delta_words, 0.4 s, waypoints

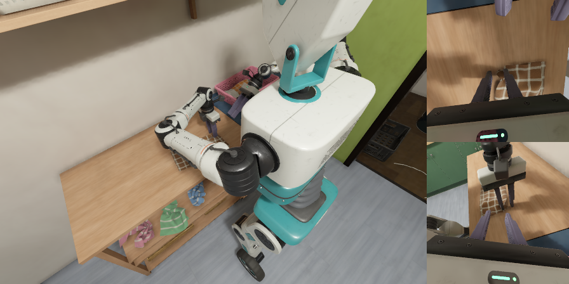R 38 656 764, -65 62 -44, -28 33 90, 40. L -71 759 735, 6 100 1, 60 -3 -80, 32. Base. Camera 773, -7 75 66, 100 9 0

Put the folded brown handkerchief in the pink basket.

R right 0 L right 3 down 2 near 4 tipaway 0 close 18 B500500500
